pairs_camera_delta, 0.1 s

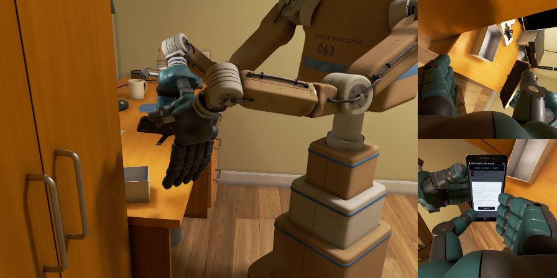R -82 -55 1130, 8 90 -44, -34 44 83, 47, tips 0 -38 180, 43 34 184, 14 34 184, -14 34 184, -43 34 184. L -102 17 1004, -51 49 71, -42 -86 29, 156, tips 0 97 180, 43 -93 183, 14 -93 183, -14 -93 183, -43 -93 183. Camera 589, 1 -93 -38

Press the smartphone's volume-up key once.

R: position x=-1 y=+0 z=-1 rotation rx=-0.2 ry=-0.2 rz=+0.2 grip=-15 thumb thumb_x=+0 thumb_y=+28 thumb_z=-9 index index_x=+0 index_y=-13 index_z=-3 middle middle_x=+0 middle_y=-13 middle_z=-3 ring ring_x=+0 ring_y=-13 ring_z=-3 little little_x=+0 little_y=-13 little_z=-3 | L: position x=+3 y=-1 z=-3 rotation rx=-0.9 ry=-0.6 rz=+0.1 thumb thumb_x=+0 thumb_y=+0 thumb_z=+0
